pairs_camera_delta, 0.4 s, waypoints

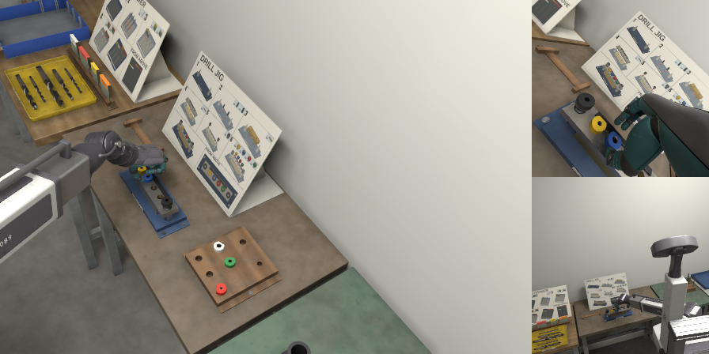R -322 -10 1367, -4 65 76, 70 -53 49, 39, tips 15 19 121, 24 73 123, 6 73 123, -8 31 77, -18 32 70. Base. Camera 1093, 9 -68 -72

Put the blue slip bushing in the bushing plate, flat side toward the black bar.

position x=+2 y=-8 z=-21 rotation rx=+0.1 ry=-0.6 rz=-0.8 grip=-2 thumb thumb_x=-1 thumb_y=+3 thumb_z=+0 index index_x=+0 index_y=+0 index_z=+0 middle middle_x=+0 middle_y=-1 middle_z=+0 ring ring_x=-1 ring_y=+0 ring_z=+1 little little_x=+0 little_y=+0 little_z=+1
